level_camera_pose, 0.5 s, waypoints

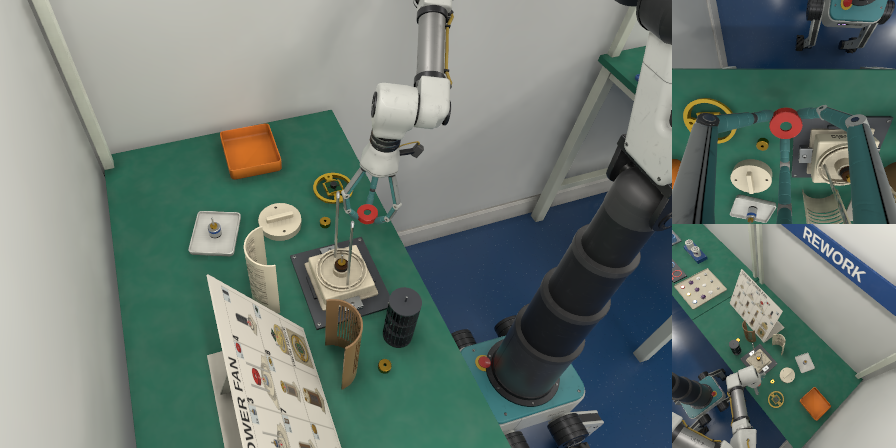R 96 917 778, -9 100 -3, -18 -5 -98, 38, tips 0 -23 197, 23 14 198, -23 15 199. Base. Camera 979, 2 78 63, 100 -3 0
R524729444491600497482495402038t500500500i500500500m500500500 B500500500

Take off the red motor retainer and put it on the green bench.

R523742453493600498482497402041t500536486i447472472m554471470
